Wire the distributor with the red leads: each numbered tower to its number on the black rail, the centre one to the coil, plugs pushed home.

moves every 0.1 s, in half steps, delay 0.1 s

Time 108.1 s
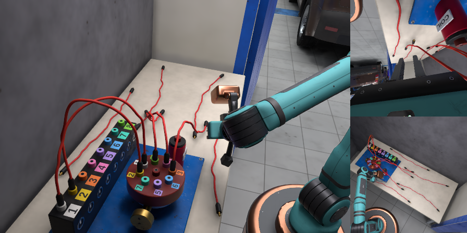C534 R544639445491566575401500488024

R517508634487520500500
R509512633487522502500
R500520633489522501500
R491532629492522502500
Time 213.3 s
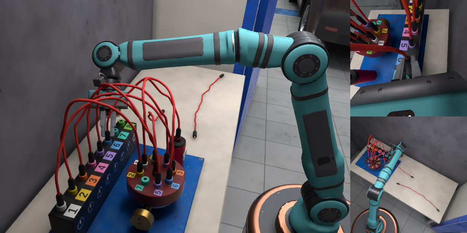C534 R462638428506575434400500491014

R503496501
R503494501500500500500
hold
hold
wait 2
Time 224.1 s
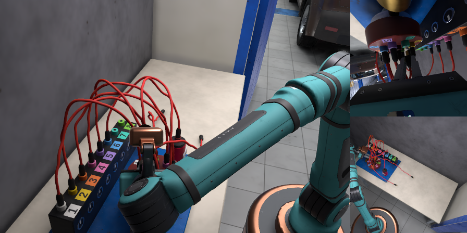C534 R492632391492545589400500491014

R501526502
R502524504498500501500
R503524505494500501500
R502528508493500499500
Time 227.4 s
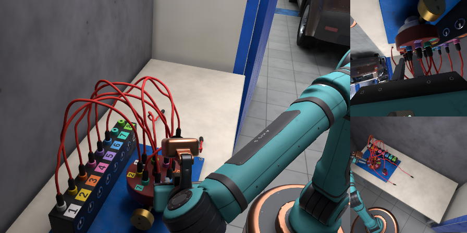C534 R512633383488551585401500487021

R598508593481502498500
R586510605481504498500
R575512615479506497500
R562512621479508497500
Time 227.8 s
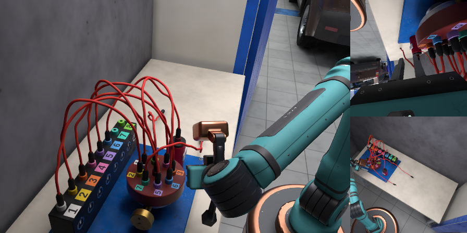C534 R529634398489560579401500487024

R550514627479510497500
R538514630479512499500
R528516633479512499503
R519518633480512501500
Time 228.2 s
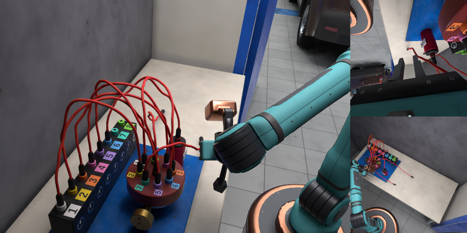C534 R538637418495569572400500492024

R513522634480510501500
R504526633480510501500
R498530634482510500500
R492536630482510500500
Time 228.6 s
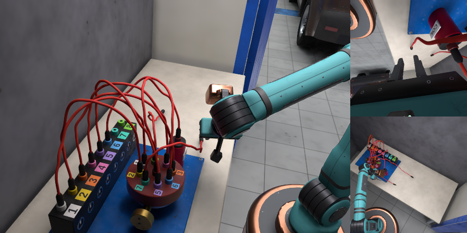C534 R540641441499578563400500499027

R488546623485510501500
R488554610487508502500
R490558591490506503500
R493556568494504501500
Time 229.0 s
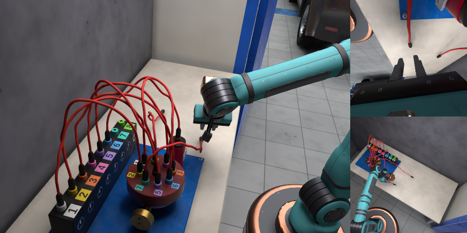C534 R538649462503584555400500505027

R494548547496502502500
R496536529
R500522513
R501510506500500500500
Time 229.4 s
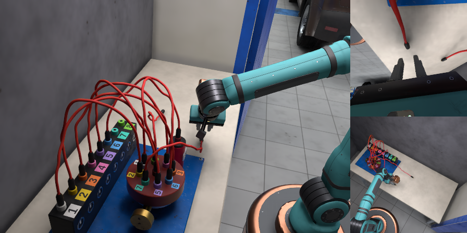C534 R537658471503585552400500506027

hold
hold
hold
hold
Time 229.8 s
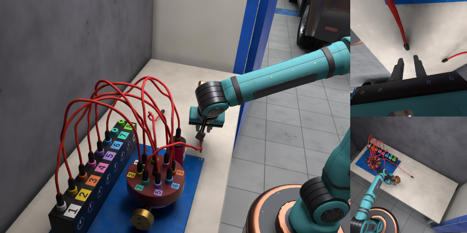C534 R537659472504586552400500506027

hold
hold
R501498497
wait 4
R502502499
R502508499
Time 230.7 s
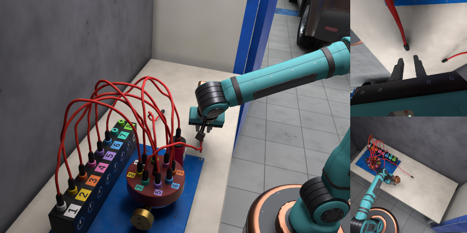C534 R537659472503585552400500506027

R502520499
R503532501500500500497
R503540501
R503542501
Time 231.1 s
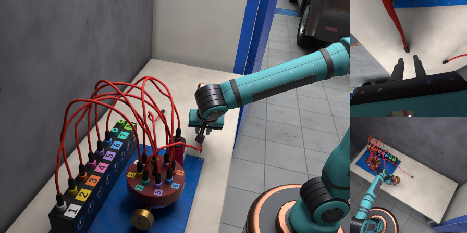C534 R537662471503585552400500507024

R500536500
R500526500
R502516499
hold
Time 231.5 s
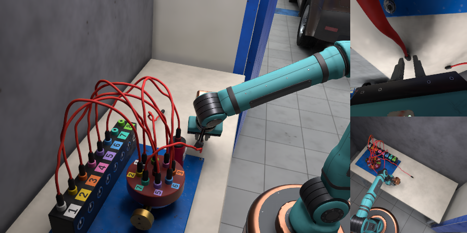C534 R537669472504585552400500507024

hold
hold
R501498502500500500476
hold
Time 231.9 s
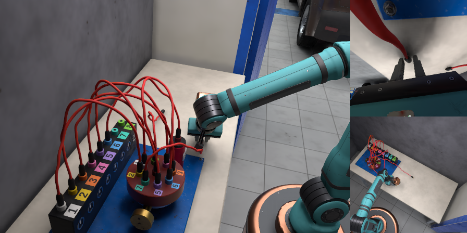C534 R537670471504585552400500507024

hold
R502498499
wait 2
R502496499
R503490501498500501500
R505474502494498501500
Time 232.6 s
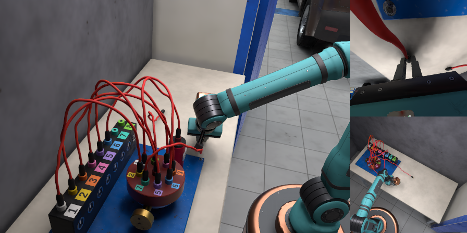C534 R537670472504585552400500507014

R505456502487498502500
R507434501479494501500
R505416502468492502500
R495402503461492501500
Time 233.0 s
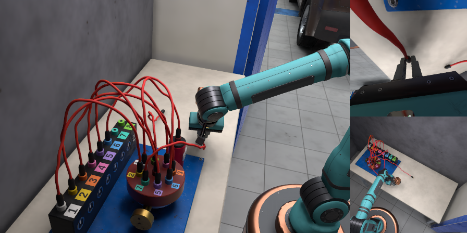C534 R537664472503588546400500505014

R482398500454492502500
R462402496452492501500
R445406491452494501500
R425412487452496501500
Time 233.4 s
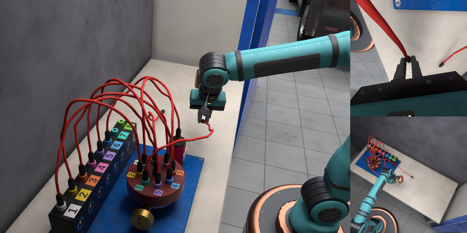C534 R535648472500597523400500500014

R410420483451496499500
R397428480451498499500
R389436476453498500500
R382446472455500499500
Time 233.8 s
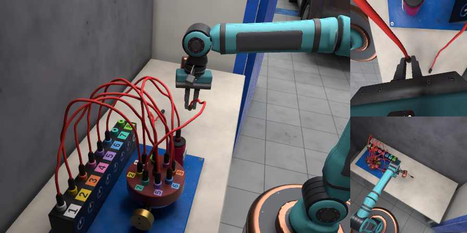C534 R521634469500600495400500498014

R379454469455500499500
R376464464455500499500
R376470460458500500500
R376480453458500500500
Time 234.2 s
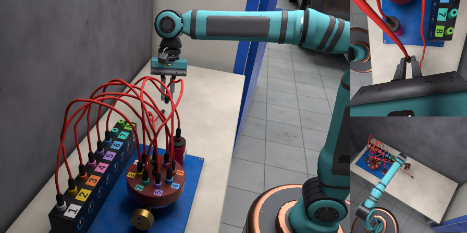C534 R500626464501595470400500497014

R377488448460500499500
R384502438460498499500
R393514429462498498500
R413526424467498500500
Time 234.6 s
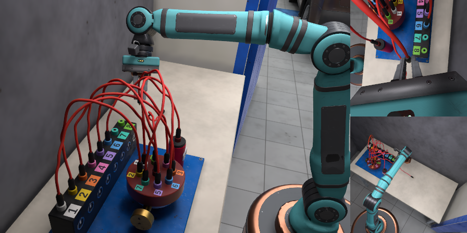C534 R480624456502586449400500497014

R433534426473498500500
R457536434480498501500
R477530447487498500500
R491522462
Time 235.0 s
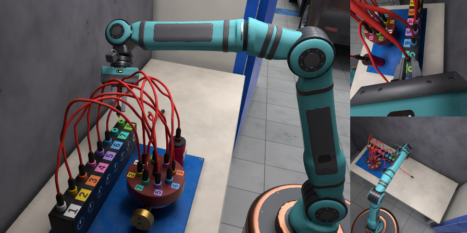C534 R467629445503576435400500495014

R499512479
hold
hold
hold
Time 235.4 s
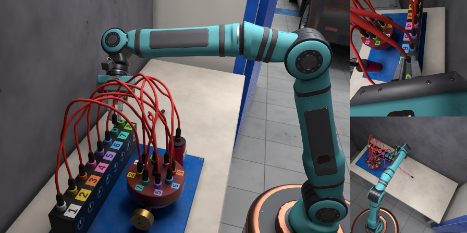C534 R465632440504574433400500494014

hold
R502502499
R502506499
R502514499
R502518499
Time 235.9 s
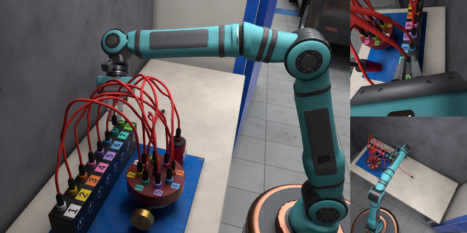C534 R465633440504574433400500494014

R502522499
R502522499
R503522496503500501500
R503524496504500500500
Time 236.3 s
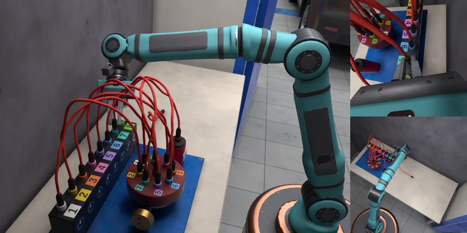C534 R465636440504574433400500494014

R502526495506500499500
R502530495506500499500
R502526495506500499500
R502528495
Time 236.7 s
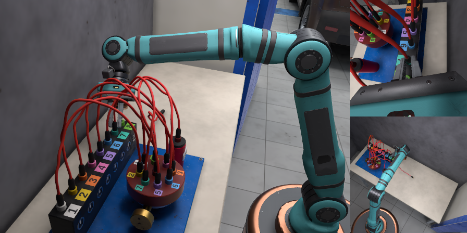C534 R465638439503575434400499495014

R502530495
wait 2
R503512496504498498500
R502500499499498498500
R503496501
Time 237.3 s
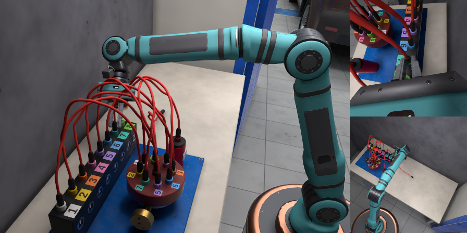C534 R465638439503574433400500494014

hold
hold
hold
hold
R502496499500500500510
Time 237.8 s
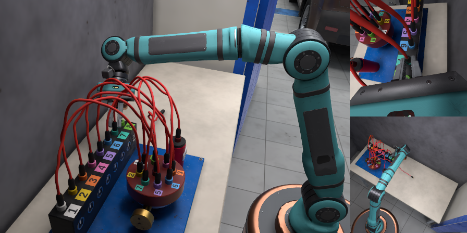C534 R465638439504574433400500494014

R502496499500500500506
hold
hold
hold
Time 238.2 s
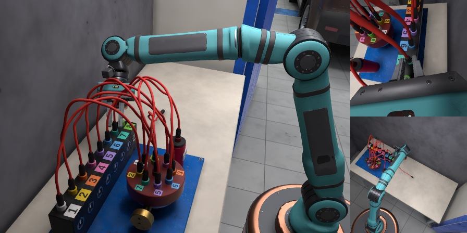C534 R465638440504574433400500494020

R501496502
R503492507
R503486521504502500500
R504482536509502500500
R507480556518504500500
R513482574527506500500
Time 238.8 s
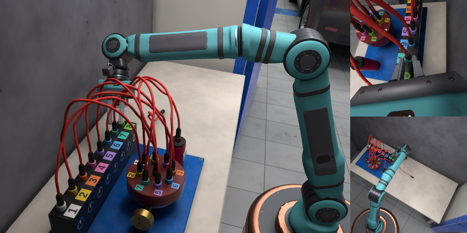C534 R465636442503575434400500495020

R521492585536508501500
R529502588543510502500
R533516586547512500500
R535524583549512501503
